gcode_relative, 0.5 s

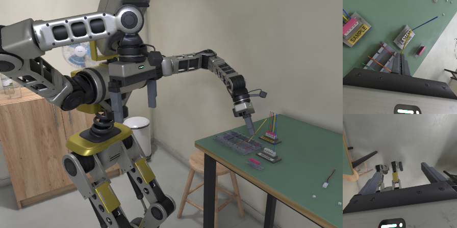R 387 -260 314, 0 0 -100, 0 -100 0, 110. L 508 266 77, 46 -22 -86, 8 -95 29, 1. Base. Camera 820 -722 534, -54 76 -35, 82 57 -3

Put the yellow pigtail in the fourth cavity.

T2 G91 G1 X40.8 Y-9.9 Z6.0 A8.1 B-15.0 C-13.1 S0.0
